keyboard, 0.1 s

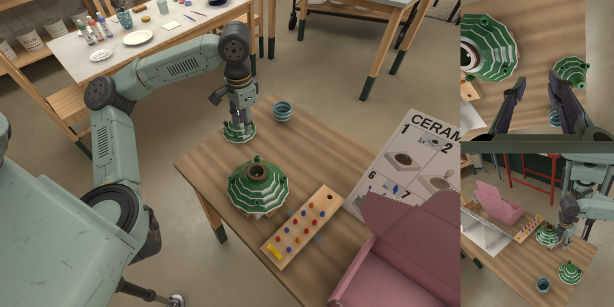R -17 500 509, 0 100 -1, -45 1 89, 42. Base. Camera 650, -9 78 62, 99 11 0

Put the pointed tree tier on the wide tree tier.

> a4 f3 w21 q2
